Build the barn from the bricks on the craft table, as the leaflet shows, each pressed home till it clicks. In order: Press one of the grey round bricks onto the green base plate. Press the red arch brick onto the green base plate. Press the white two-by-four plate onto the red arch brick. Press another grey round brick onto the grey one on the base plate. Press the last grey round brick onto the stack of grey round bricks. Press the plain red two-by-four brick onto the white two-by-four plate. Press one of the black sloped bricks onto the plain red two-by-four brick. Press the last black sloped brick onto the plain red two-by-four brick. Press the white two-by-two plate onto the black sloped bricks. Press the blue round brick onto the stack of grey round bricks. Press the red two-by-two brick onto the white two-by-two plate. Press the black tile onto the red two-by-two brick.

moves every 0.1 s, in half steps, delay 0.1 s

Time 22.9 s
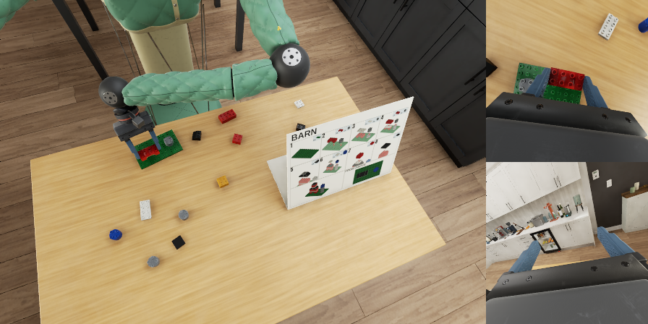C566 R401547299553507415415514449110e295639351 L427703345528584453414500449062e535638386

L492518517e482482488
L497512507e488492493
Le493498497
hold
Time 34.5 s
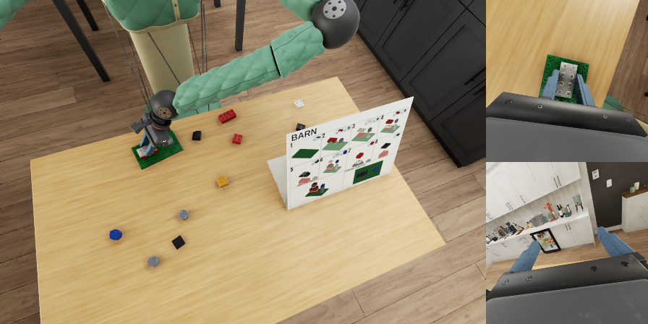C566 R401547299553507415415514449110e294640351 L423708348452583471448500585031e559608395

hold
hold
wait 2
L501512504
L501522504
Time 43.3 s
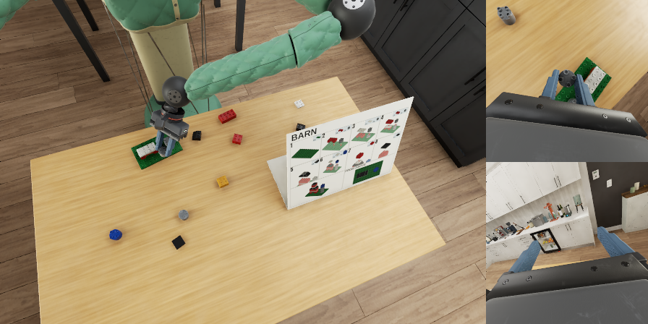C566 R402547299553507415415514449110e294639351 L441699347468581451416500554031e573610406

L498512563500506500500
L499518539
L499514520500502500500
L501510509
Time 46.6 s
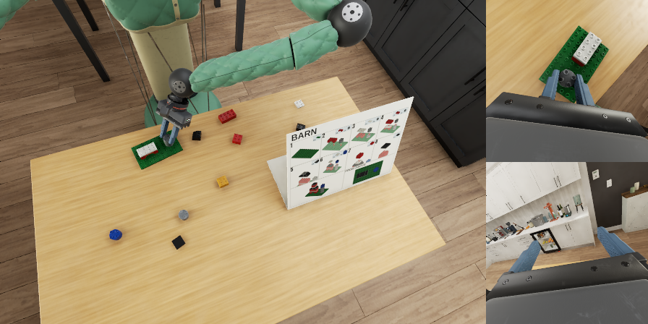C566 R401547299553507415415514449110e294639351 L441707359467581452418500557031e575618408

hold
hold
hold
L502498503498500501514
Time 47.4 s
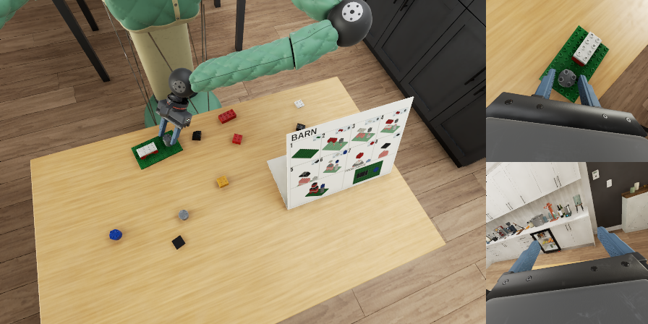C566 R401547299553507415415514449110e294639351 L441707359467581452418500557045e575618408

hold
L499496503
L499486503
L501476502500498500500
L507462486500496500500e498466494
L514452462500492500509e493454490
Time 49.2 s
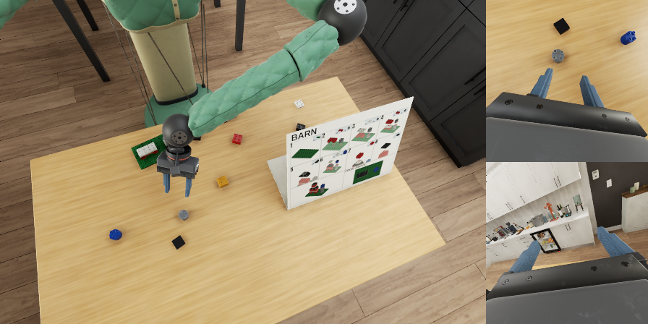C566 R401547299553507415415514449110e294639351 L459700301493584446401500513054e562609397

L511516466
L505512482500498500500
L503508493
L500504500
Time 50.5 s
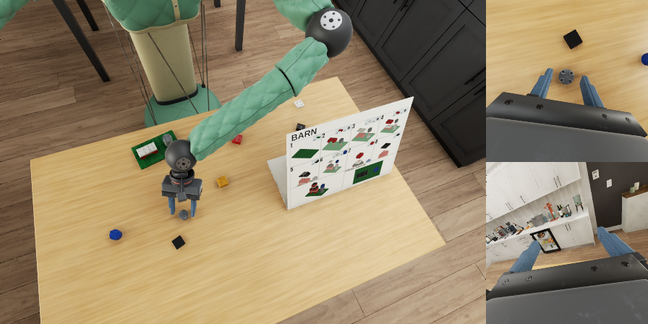C566 R401547299553507415415514449110e294639351 L462711292494584446401500510054e558617394

L499512498
hold
L499498503
L501498502500500500476
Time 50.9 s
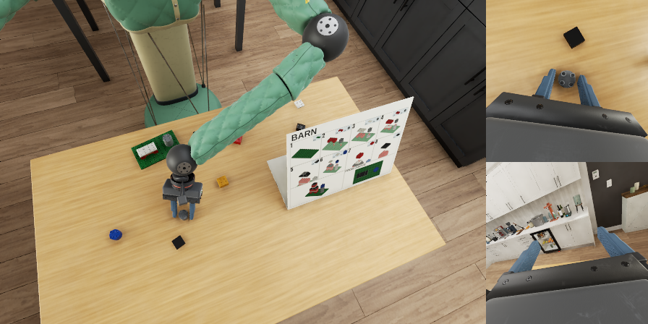C566 R401547299553507415415514449110e294639351 L461713292494583445401500510044e557619394

L501498502
hold
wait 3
L501484504
L499472510500498500500
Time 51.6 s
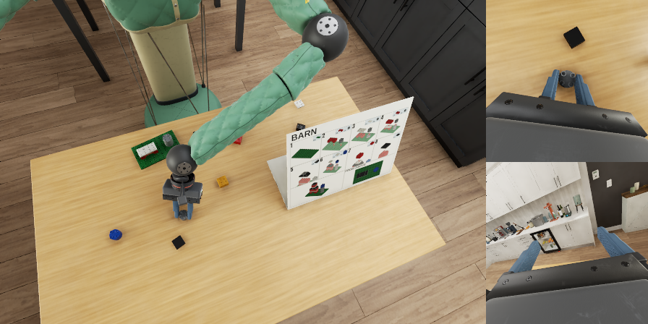C566 R401547299553507415415514449110e294639351 L461713292494584445401500510031e557619394

L492456532500492500500
L483452559500484500500e503484501
L475452583499478498500e503484501
L472460597500474500500e500496500
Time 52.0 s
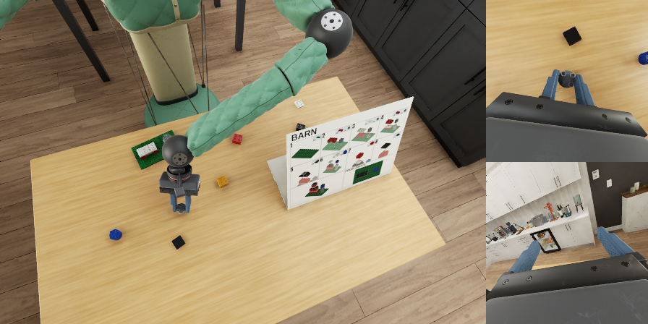C566 R401547299553507415415514449110e294639351 L459705300498583445400499503031e560614395

L470468603500472500500e496506498
L470472603502470499500e487508492
L469476606502468499500e482510488
L469478606502470499500e479510485
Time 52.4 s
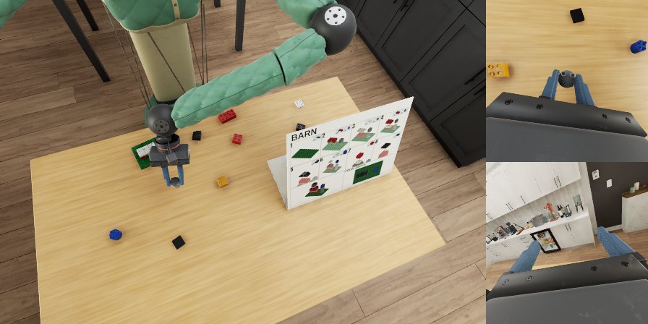C566 R401547299553507415415514449110e294639351 L453699320509583446402500483030e559614395

L469480606500470500500e476518485
L468482609500470500500e472520483
L468488609500470500500e466530481
L468490602502474499500e466532481
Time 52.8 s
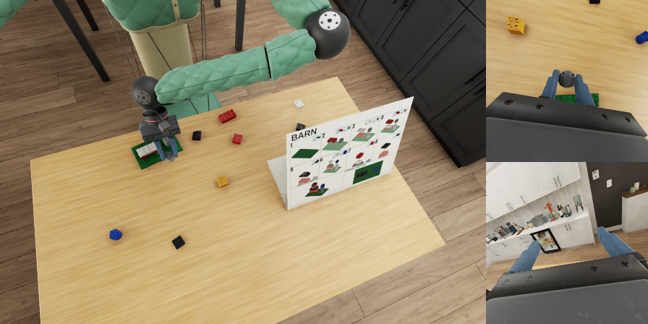C566 R401547299553507415415514449110e294639351 L447695342520583448407499463030e555617392

L474500584502478499500e467534483
L481510562502484499500e475530488
L490516540
L496516519500496500500
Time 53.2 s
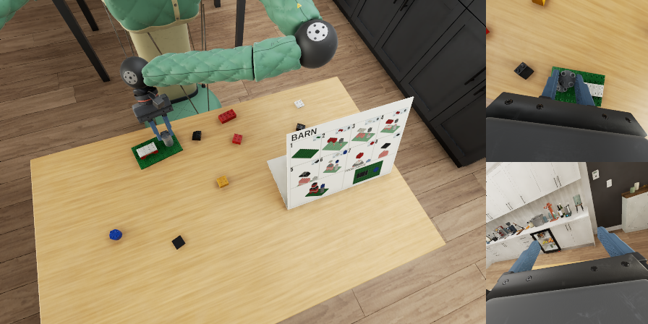C566 R401547299553507415415514449110e294639351 L443696357527583452413500450031e550623390

L498512508
hold
hold
hold
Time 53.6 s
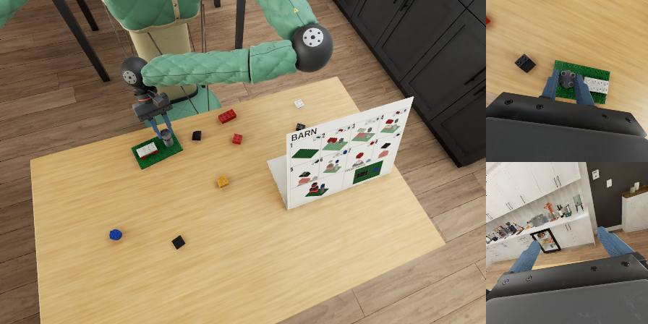C566 R401547299553507415415514449110e294639351 L442698358528583453414500449031e549625390

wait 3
L501504502
L501512502500502500500
L499512503
L499508503
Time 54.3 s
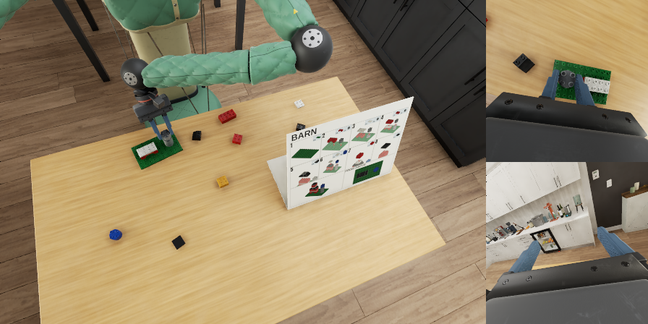C566 R401547299553507415415514449110e294639351 L442701358528584452413500450031e549626390

L501508502
L502510503
L502514503
L501520504
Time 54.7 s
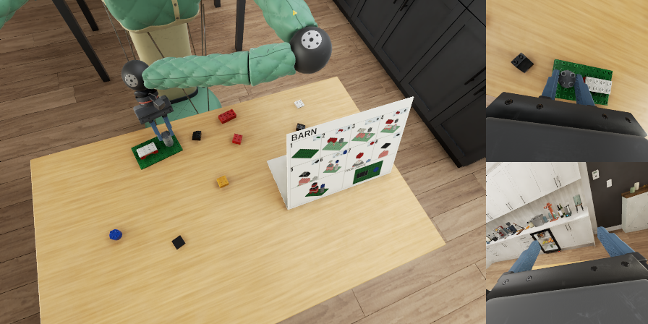C566 R401547299553507415415514449110e294639351 L442702358528583452413500450030e549627390

L501518502
hold
L501510502
L501502502
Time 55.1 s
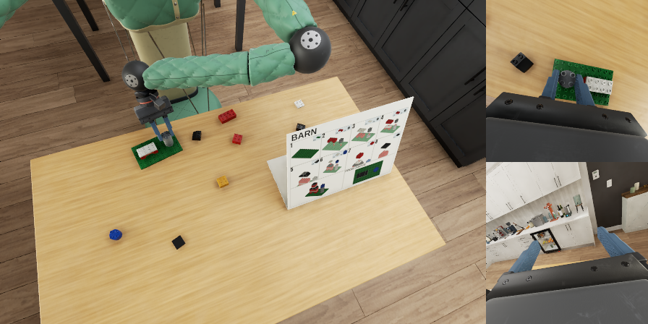C566 R401547299553507415415514449110e294639351 L442702358528583452413500450031e548627390

L501500502
hold
L501500504
hold
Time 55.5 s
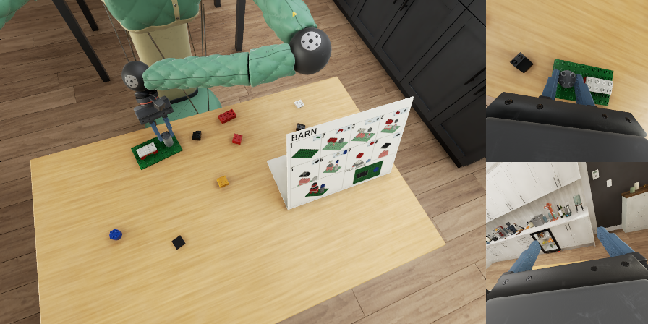C566 R401547299553507415415514449110e294639351 L442702358528583452413500450030e549627390

L501500504501500502514
L501498504
hold
hold
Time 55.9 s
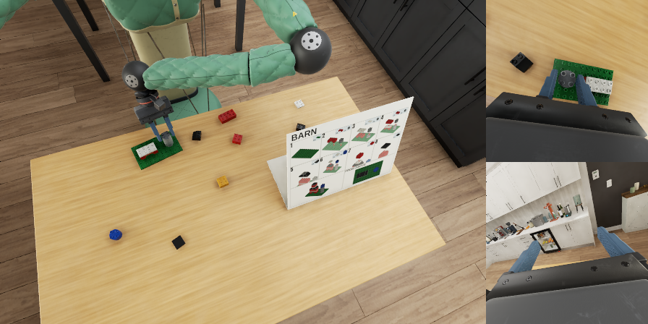C566 R401547299553507415415514449110e294639351 L442702358527584453413500450044e549627390

L501494502
L501482502e501486497
L506470501
L528460496
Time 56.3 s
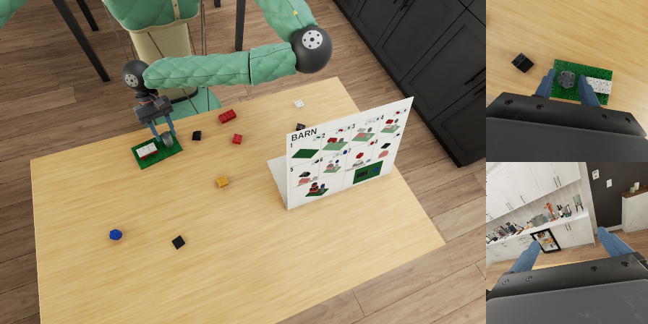C566 R401547299553507415415514449110e294639351 L442700358527584453413500450044e549625390

L557458489500500500540
L587466491501500502540
L606482498504500502540e593472566
L613494512504500502522e591476574
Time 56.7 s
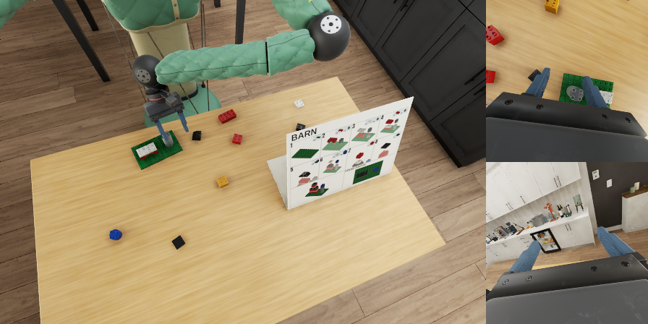C566 R402547299553507415415514448110e294639351 L458694356526585454413500450084e564618399

L610500529504498502500e591484581
L601506549504498502500e587492586
L594510563505498504500e581496591
L583512580e573500591
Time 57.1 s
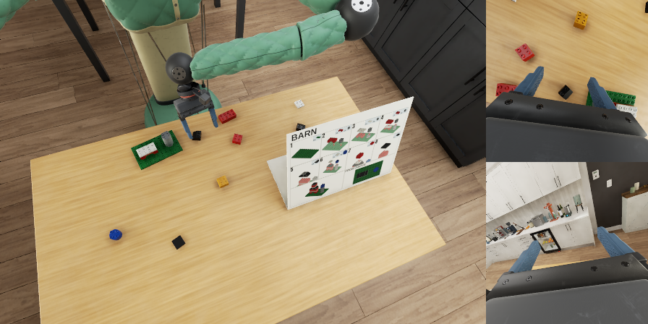C566 R401547299553507415415514449110e294639351 L480695364525587457414500449085e584615417

L570512588504500502500e561506587
L553518597506500501500e553508578
L540520598e543516570
L523520583503498501500e527520549
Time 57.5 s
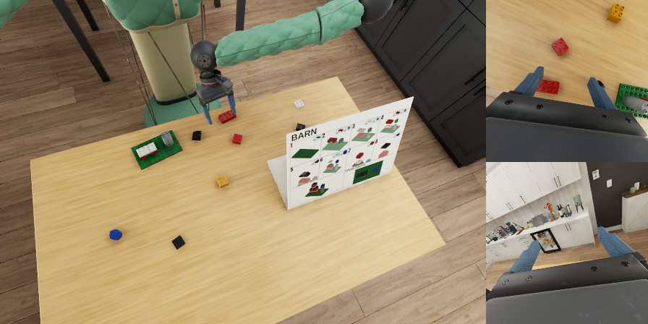C566 R402547299553507415415514449110e294639351 L491698382524588459414500449085e596617434

L512522566e520520535
L505520540503500501500
L503516522
L501510509
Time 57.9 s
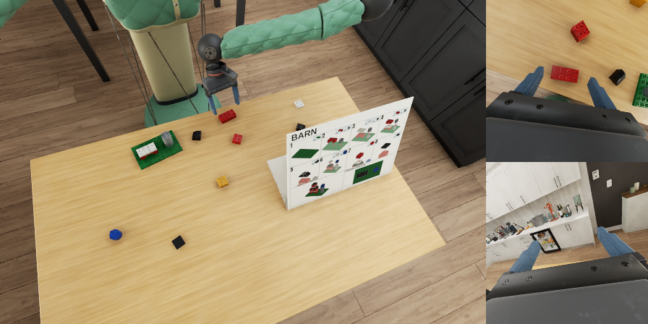C566 R401547299553507415415514449110e294639351 L493703392524589460414500449085e598620439

L502504503
hold
hold
hold
L502514499500498500500
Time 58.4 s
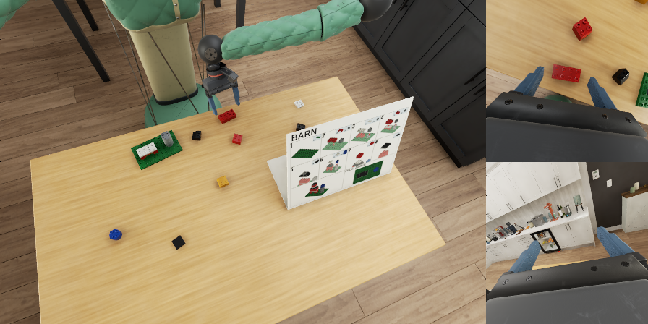C566 R402547299553507415415514449110e294639351 L494704392524589460414500449085e598621439

L504532495500496500500
L507542493498496501500e493522497
L507542493498496501490
L504530495
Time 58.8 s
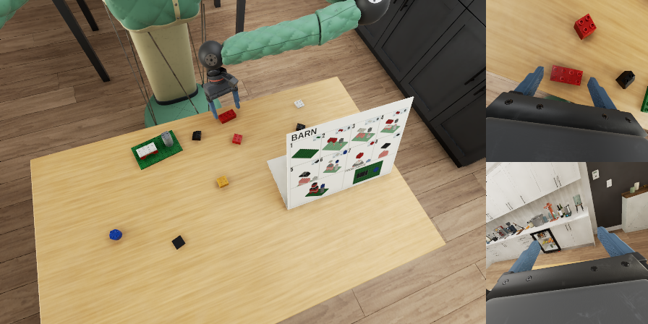C566 R401547299553507415415514449110e294640351 L495710390525589461415500447085e597625439

L502514499
hold
L501498502
L499498503500500500476
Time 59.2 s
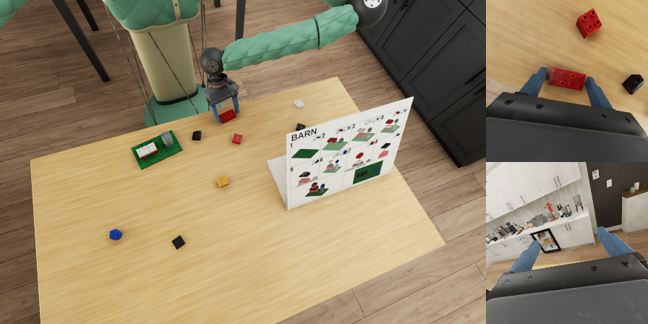C566 R401547299553507415415514449110e294639351 L495714389525589461416500446075e597626439

hold
L501498502
hold
hold
hold
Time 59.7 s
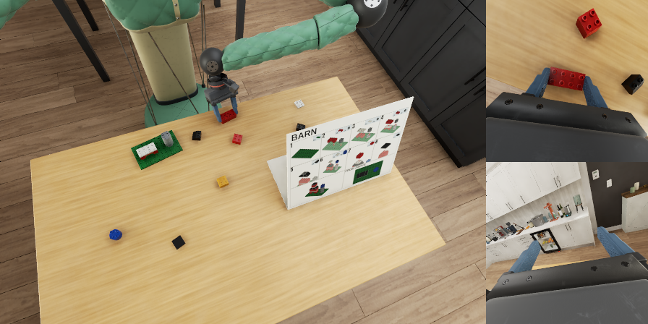C566 R401547299553507415415514449110e294640351 L495714389525589461416500446063e597626439

L499486503
L496474501
L479454490
L461442477e473472448
L441440464e458474425
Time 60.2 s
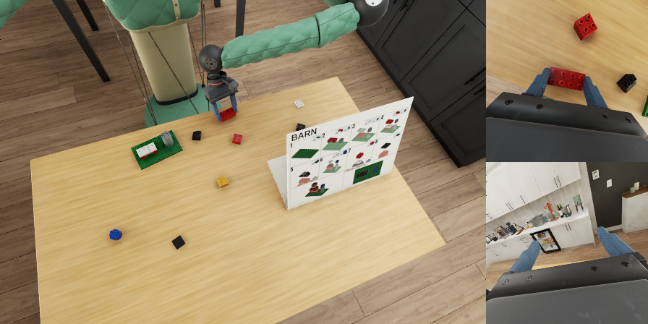C566 R402547299553507415415514449110e294640351 L492707388525589461416500446063e595623434

L428446456500502500500e445482416
L419452453e438490412
L419456453e432490413
L416464452e428496415
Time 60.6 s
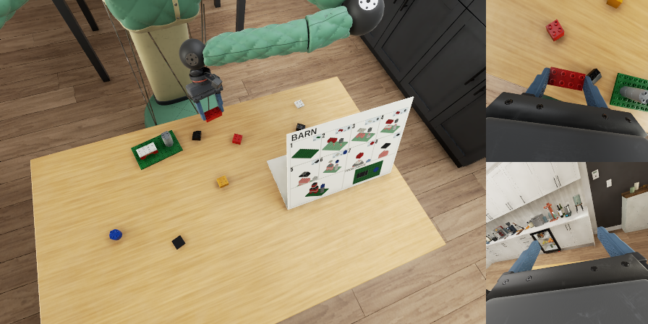C566 R401547299553507415415514449110e294639351 L477697379525589461415500447063e582620416

L415468450e427500421
L411472448e420500421
L414478449e417502428
L413484447498502501500e416504433
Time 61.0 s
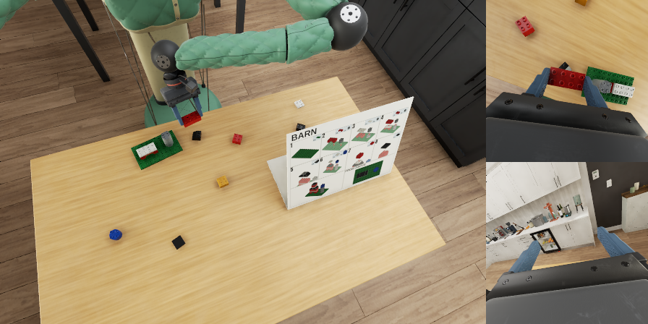C566 R401547299553507415415514449110e294639351 L459691368525589461415500447063e566619400

L411490448e417510439
L411498448e415514443
L414506449e413516447
L418520451500502500500
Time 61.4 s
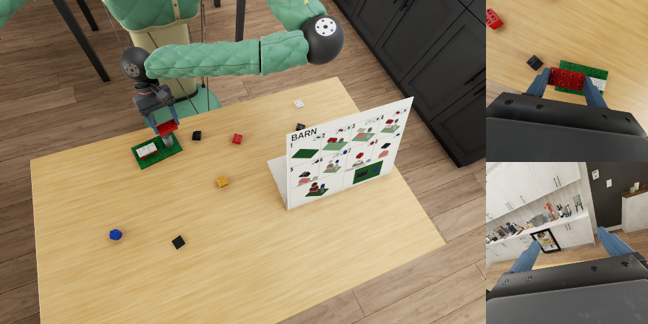C566 R401547299553507415415514449110e294639351 L440690357524589461415500447063e548621389

L424530456
L446536468
L466538481
L486532493
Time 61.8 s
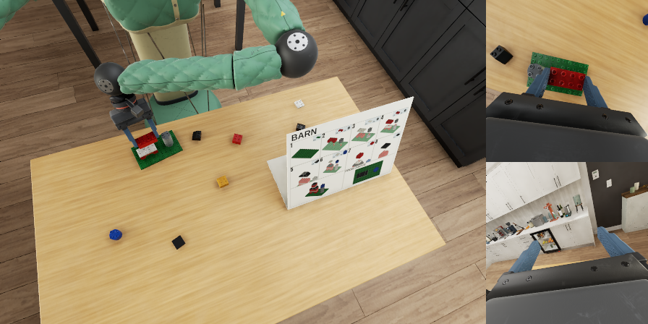C566 R401547299553507415415514449110e295639350 L426697349524589461415500448063e536626383

L494522499
L498510501
L499504503
hold
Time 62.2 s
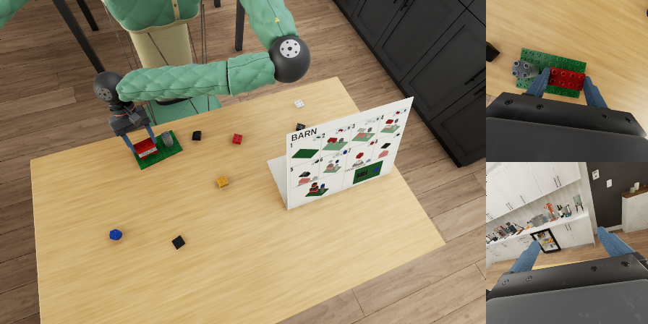C566 R402547299553507415415514449110e294639351 L425702348524589461415500448063e534629383

hold
hold
hold
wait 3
L501504502
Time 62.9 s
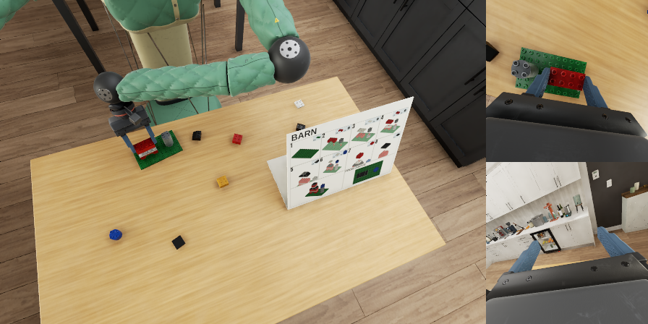C566 R401547299553507415415514449110e294639351 L425702348524589461414500448063e534629383

L503510501
L501512502
L501508502
L499508503
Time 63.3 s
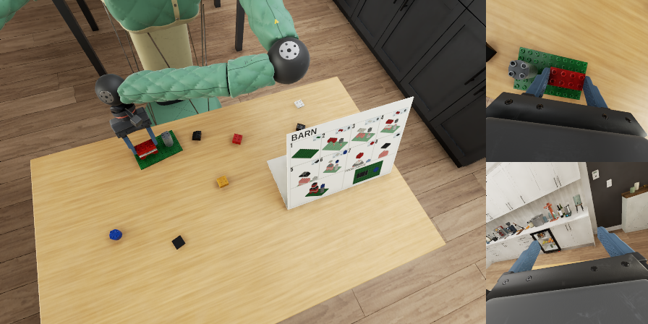C566 R401547299553507415415514449110e294639351 L425704348524589461414500448063e534630384

L499508503
L502514503
L502522503e496510501
L502524503
